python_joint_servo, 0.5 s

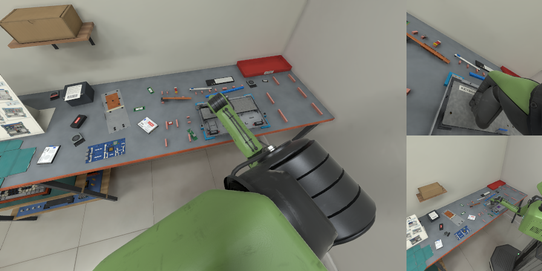R joints 8 26 104 -77 40, 527 -356 25, 10 -5 -99, 81 -57 11, 0, tips 21 44 80, 17 47 124, 6 43 74, -10 40 66. Torso joints 683. Base. Camera 103 -35 622, 44 -27 -86, -53 -85 0
arm.servo_j([0.146, 0.449, 1.819, -1.351, 0.696])
arm.gripper.move(0.000)
arm.move_thumb(0.021, 0.044, 0.080)
arm.move_index(0.017, 0.047, 0.124)
arm.move_middle(0.006, 0.043, 0.074)
arm.move_ring(-0.010, 0.040, 0.066)
torso.move(0.683)
base.move(0.000, 0.000, 0.000)

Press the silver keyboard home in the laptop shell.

arm.servo_j([0.143, 0.441, 1.779, -1.327, 0.691])
arm.move_index(0.017, 0.049, 0.124)
arm.move_middle(0.007, 0.043, 0.074)
